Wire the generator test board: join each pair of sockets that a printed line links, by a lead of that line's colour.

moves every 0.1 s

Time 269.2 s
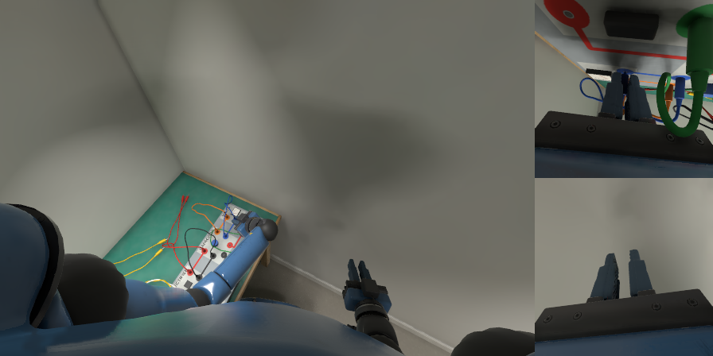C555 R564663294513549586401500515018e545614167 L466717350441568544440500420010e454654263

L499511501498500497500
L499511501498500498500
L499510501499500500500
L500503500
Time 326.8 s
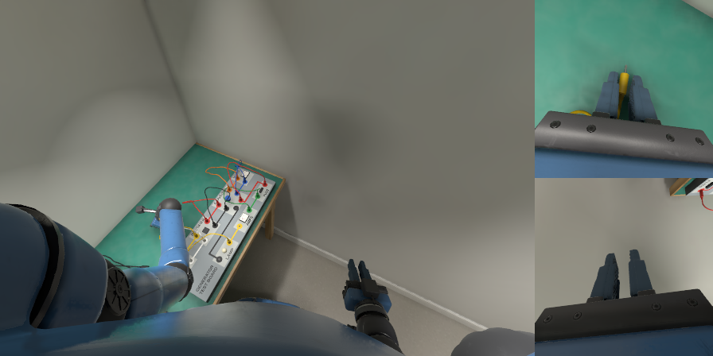C555 R564663293513549586401500515018e545614166 L375728351441580509516500599019e440651278

L500500500
hold
hold
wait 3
L502487501500500499500
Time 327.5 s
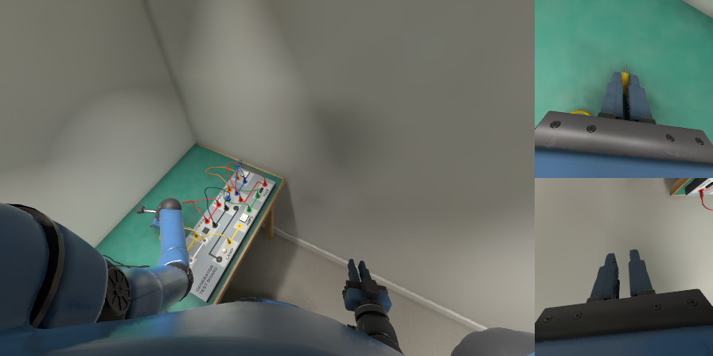C555 R564663293513549586401500515018e545614166 L375728351441580509516500599010e440651278

L504474503501499497500
L505463509504495494500
L505457515506492492500
L509457519508489491500
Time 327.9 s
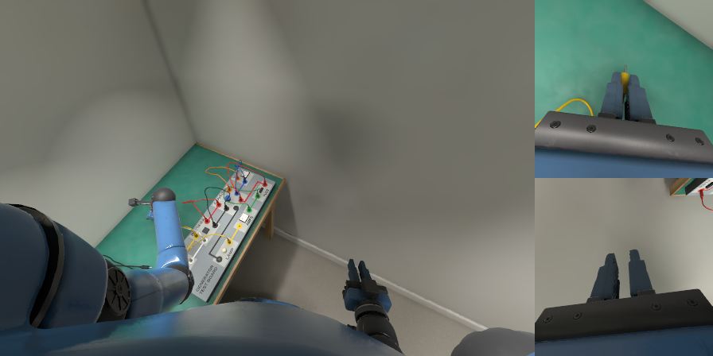C555 R564663293513549586401500515018e545614166 L377713355447584510509494599010e441652277

L513462520510487491500
L513472516511487492500
L511481510512487493500
L510487505513487495500
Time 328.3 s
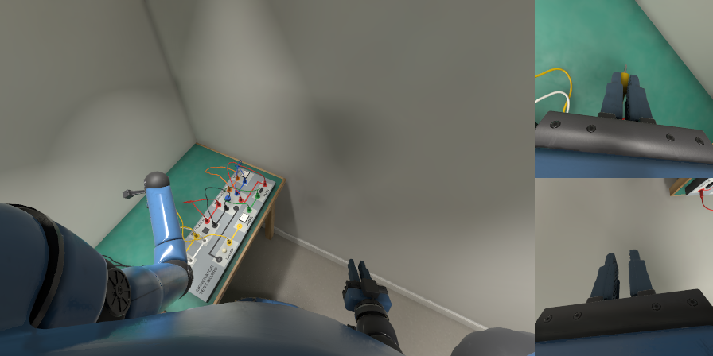C555 R564663293513549586401500515018e545614166 L383699362455588515488477597010e440651279

L510491501513488496500
L510492498514488496500
L510491497515488496500
L511491494515489496500
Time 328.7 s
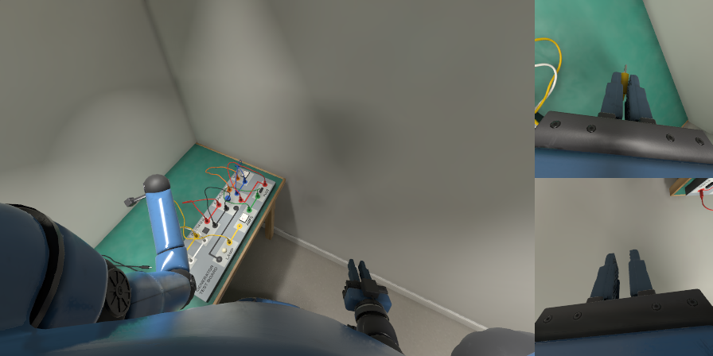C555 R564663293513549586401500515018e545614166 L387695362457586526468459585010e443653273

L514491492514489497500
L516490490514488497500
L517489489514488496500
L518490488514489496500
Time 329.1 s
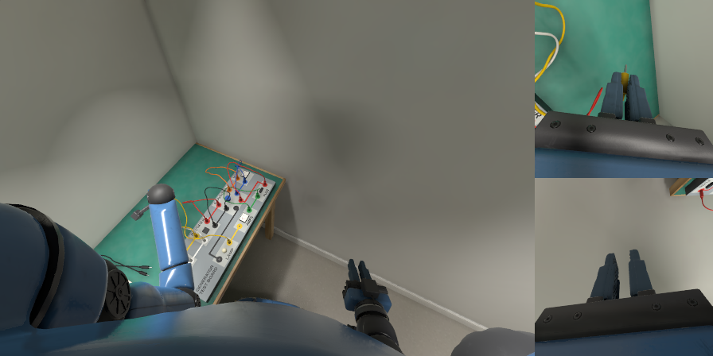C555 R564663293513549586401500515018e545614166 L394691357456582537452444567010e448654262

L519491488514489496500
L520492488514488495500
L521492487514488495500
L521492486513488495500
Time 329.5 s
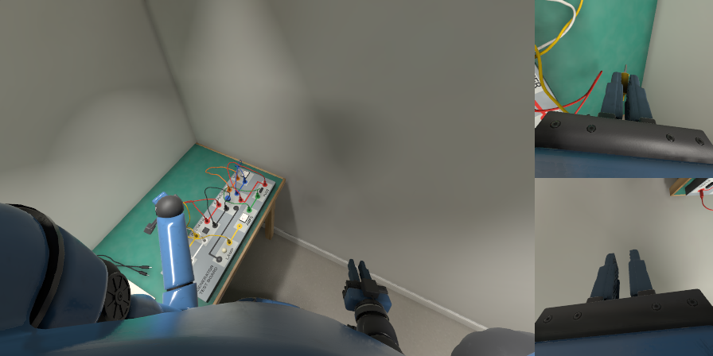C555 R564663293513549586401500515018e545614166 L403687352454576546438436544010e452654249

L522493486513488494500
L523493485513487493500
L522493484512487493500
L521495483511487493500
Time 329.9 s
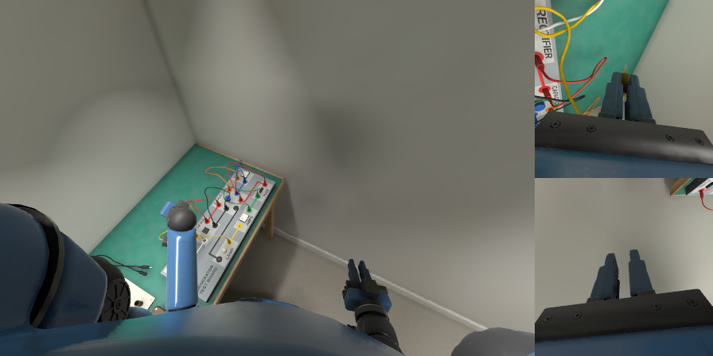C555 R564663293513549586401500515018e545614166 L413684345451571551425436518010e452652237

L520498482511487492500
L519500483512488491500
L520500485512488491500
L521501487511488491500
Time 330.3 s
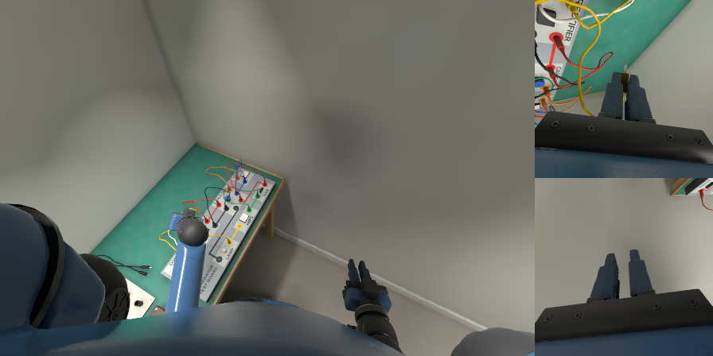C555 R564663293513549586401500515018e545614166 L422683338450568554417445492010e448649226

L523502489510488490500
L525503493511488490500
L526504495511488490500
L528506499511489489500
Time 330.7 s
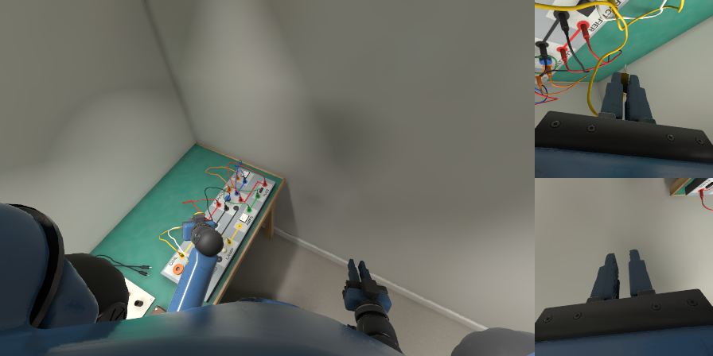C555 R564663293513549586401500515018e545614166 L432684334450566556414458472010e440648225

L530508503511489489500
L533511506511489489500
L535514509511490489500
L537517512512490489500
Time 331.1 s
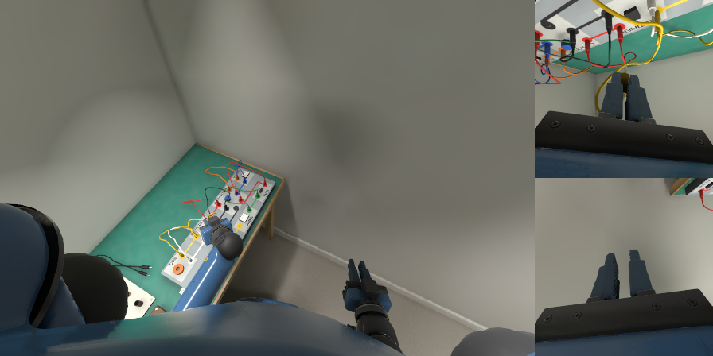C555 R564663293513549586401500515018e545614166 L447689337451564559416482450010e436650233

L539520514511492490500
L540525514507496492500
L538530513502500495500
L531531509500503496500
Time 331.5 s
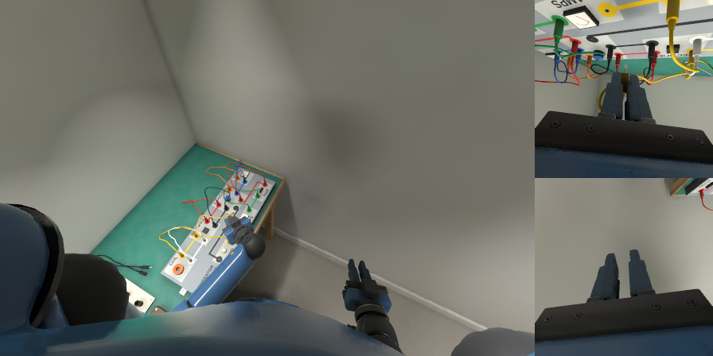C555 R564663293513549586401500515018e545614166 L464700343453562563418497442010e440653246

L523530506500503497500
L512525502500502498500
L504519500
L500510500
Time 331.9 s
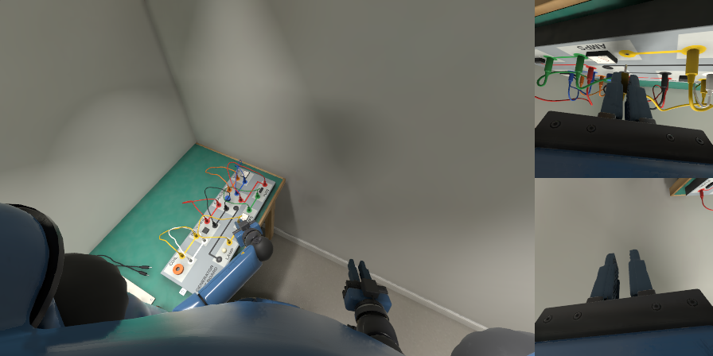C555 R564663293513549586401500515018e545614166 L471712344457564564417499445010e443654250

L500503500
L500500500
hold
hold
L500502500501500499500
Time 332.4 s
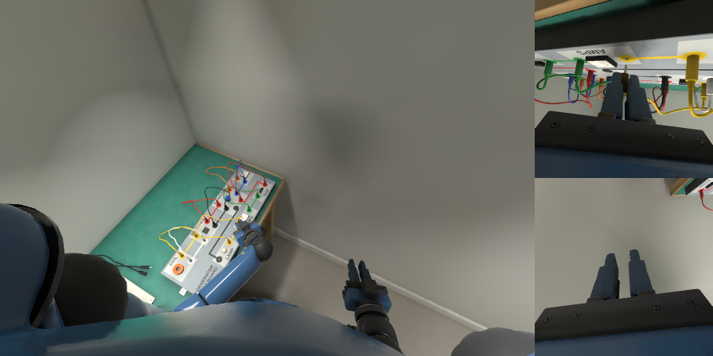C555 R564663293513549586401500515018e545614166 L471712344457564564417500445010e443654250

L500505500
L500505500
L500504500
L500505500
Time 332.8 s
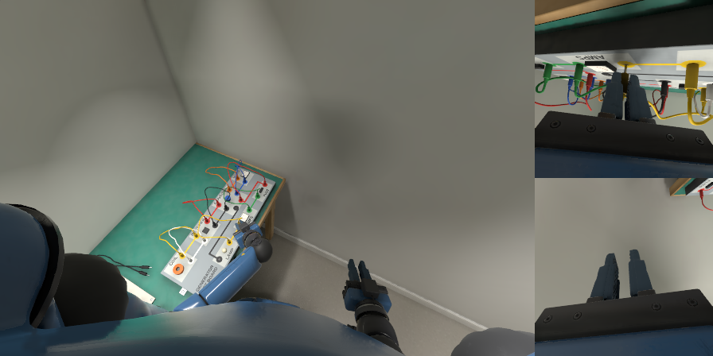C555 R564663293513549586401500515018e545614166 L471715344458563565417501445010e443654250

L500505500
hold
hold
hold
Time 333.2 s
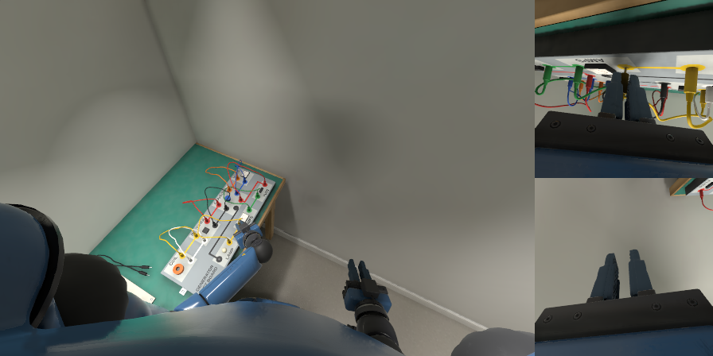C555 R564663293513549586401500515018e545614166 L471715344458563565417500445010e444654251

L500506501
L500511501499500499500
L499512501498500498500
L499513501496500498500
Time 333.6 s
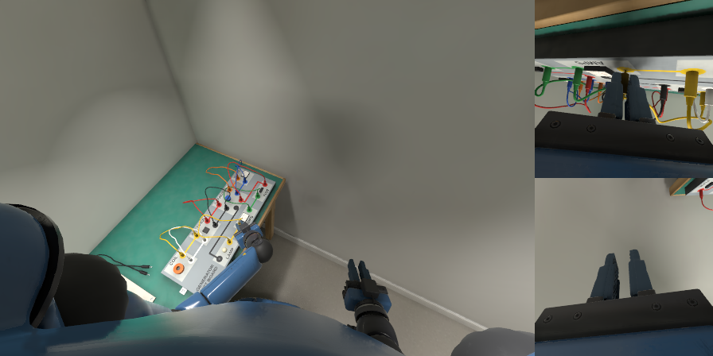C555 R564663294513548586401500515018e545615167 L471717345457563565417501444010e444654253

L499514501497501499500
L499512501499501499500
L500507500
L500501500
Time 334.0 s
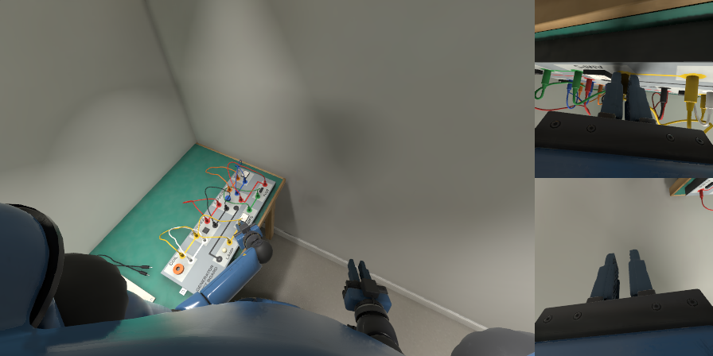C555 R564663293513549586401500515018e545614166 L471718344458563565417501445010e445654251

L500500500
L500500500500500500500
hold
hold
L501500500500500500510
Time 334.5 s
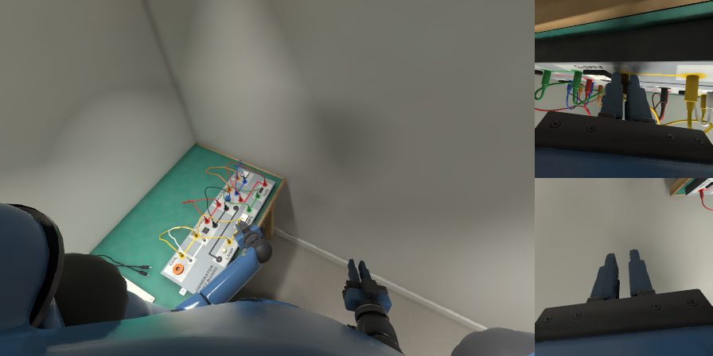C555 R564663293513549586401500515018e545614166 L471718345458564565417501445010e444654251

L501500499500500500508
hold
hold
L501498498
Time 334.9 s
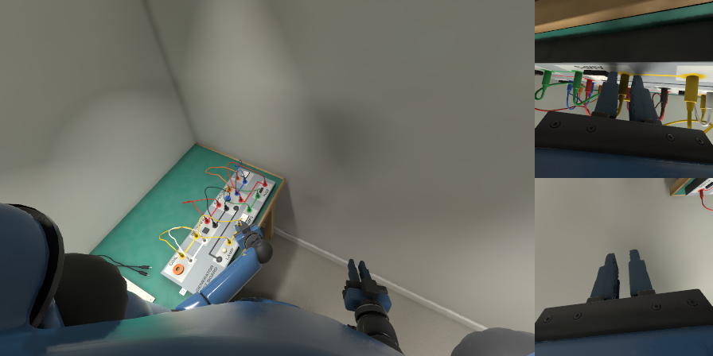C555 R564663293513549586401500515018e545614166 L471718344458564565417501445018e444654251

L506493490
L511487482
L514475479
L512464479499500499500
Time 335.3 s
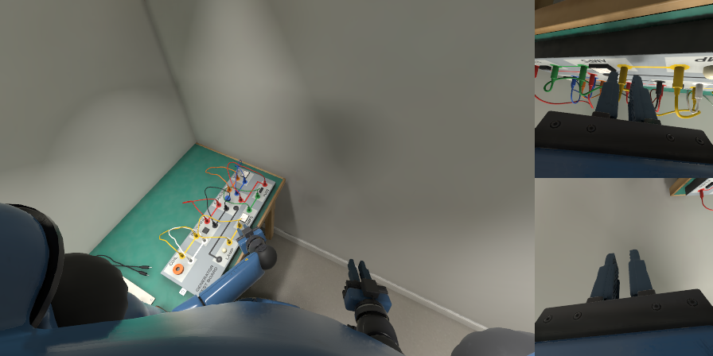C555 R564663293513549586401500515018e545614166 L475711338458564565417501445018e441653249

L496460485496497495500
L477463492493494490500
L466470496490493488500
L461477497490492487500
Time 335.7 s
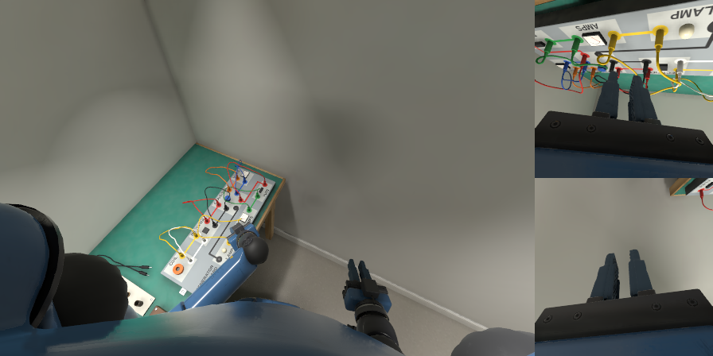C555 R564663293513549586401500515018e545614166 L468696333463575555421505439018e436652242

L459482497490491486500
L458485496490491487500
L458487494490491488500
L458489492490491487500
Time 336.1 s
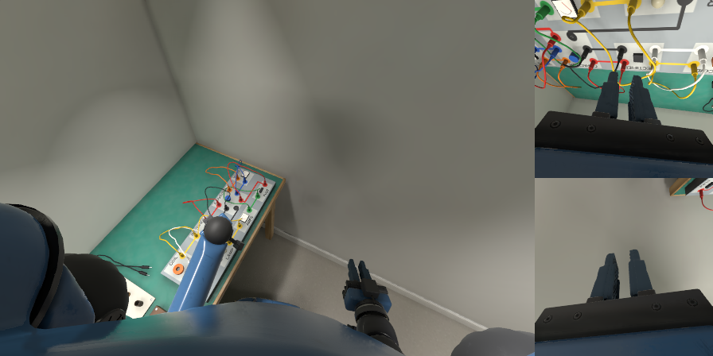C555 R564663293513549586401500515018e545614166 L450689331474589538431511428018e443651233

L456491491490490487500
L454494489490490487500
L454497486491490487500
L453500483491490487500
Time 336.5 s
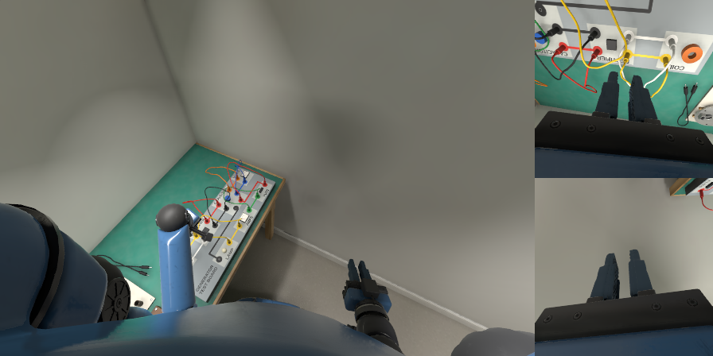C555 R564663293513549586401500515018e545614166 L430686326490597522445513418018e454652238

L453505480492490487500
L453510478493490486500
L455516478494490487500
L457522479495490487500
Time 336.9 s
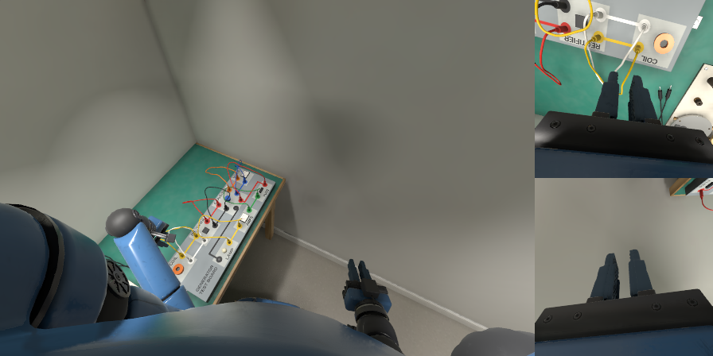C555 R564663293513549586401500515018e545614166 L410690316509599513460515409018e455654251

L459528482495491487500
L460532486494491487500
L462534489492491487500
L463535490491492486500
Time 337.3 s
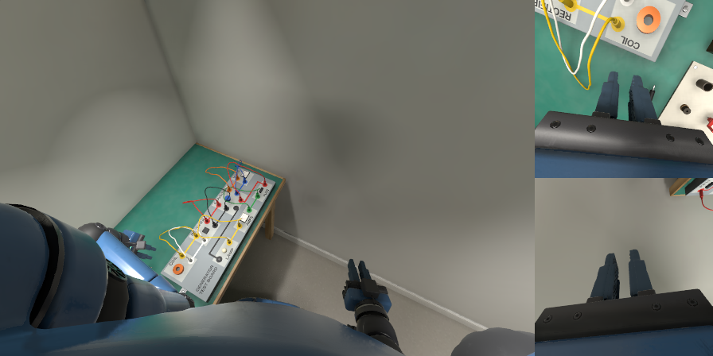C555 R564663293513549586401500515018e545614166 L392703310528596507476514404018e442654262

L465533491491493486500
L468530493491493487500
L473526494492494489500
L478521494493496491500
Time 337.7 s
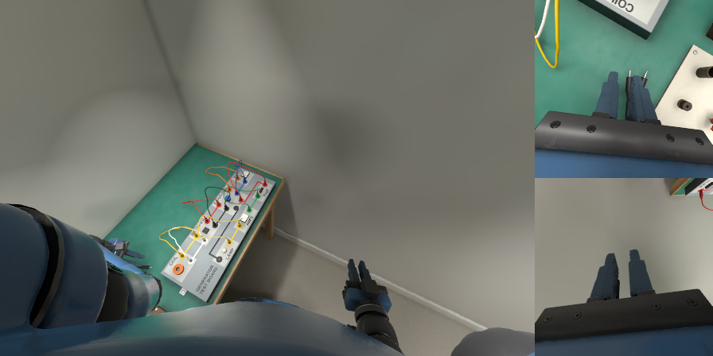C555 R564663293513549586401500515018e545614166 L379716306548588500488506401018e421648271

L484516495495497493500
L489511497496498496500
L495505498497499498500
L499501499
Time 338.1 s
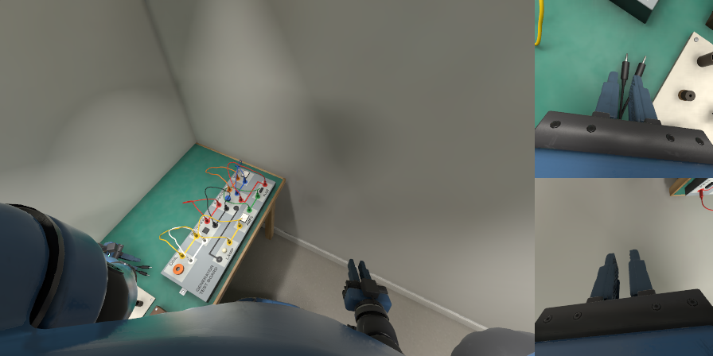C555 R564663293513549586401500515018e545614166 L373721305555584496492500400018e408642276

hold
hold
L515500499500499497500
L528501498500498493500
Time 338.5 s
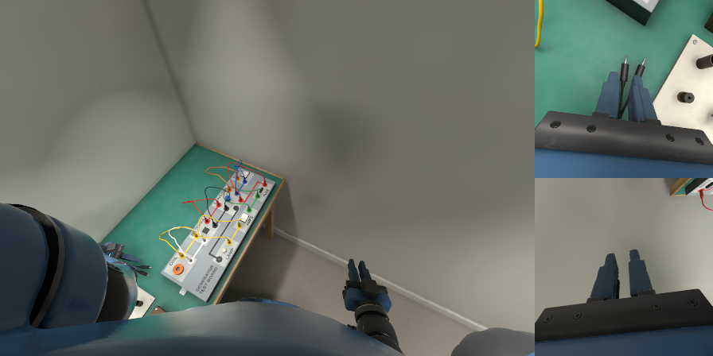C555 R564663293513549586401500515018e545614166 L376721304556583496493500400018e410643275

L532504497
L528506498
L519509499
L508511500
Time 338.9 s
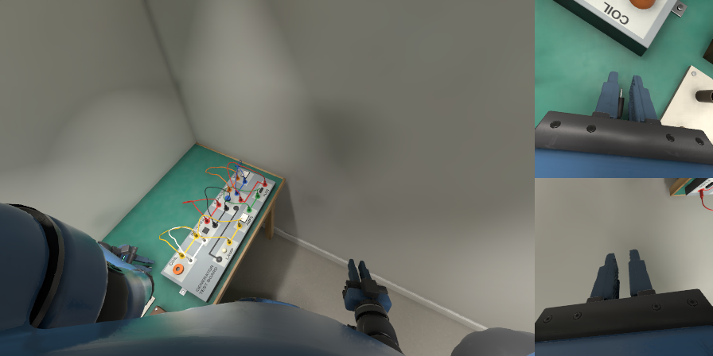C555 R564663293513549586401500515018e545614166 L387724304559580497494500400018e418647272

L501511500
L498508500
L497504500
hold
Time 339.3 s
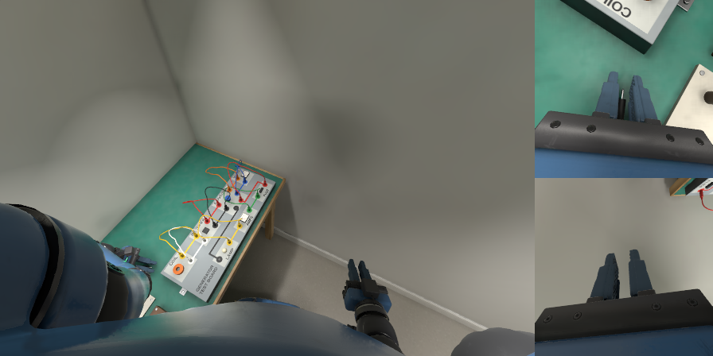C555 R564663293513549586401500515018e546614166 L387728304560580497494501400018e417646273

hold
L501500499500500500482
hold
L500500500
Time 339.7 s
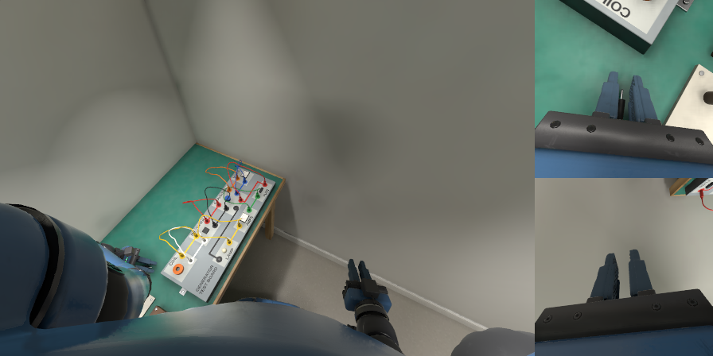C555 R564663293513549586401500515018e545614166 L387728303560580497494501400018e417646273

hold
hold
hold
hold
L503499503
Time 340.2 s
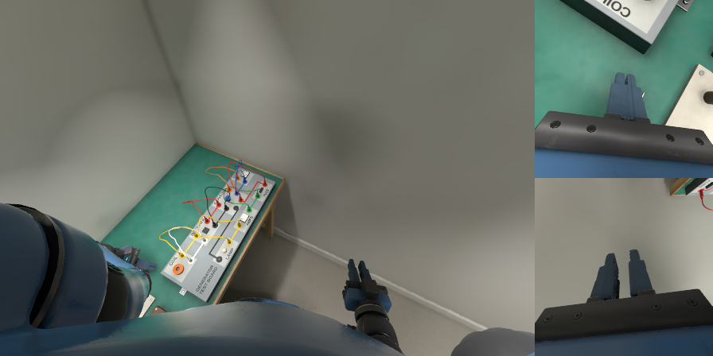C555 R564663293513549586401500515018e545614166 L387728304560580497494501400002e417646273

L505499506
L506500506
L505500505500500500517
L503500503
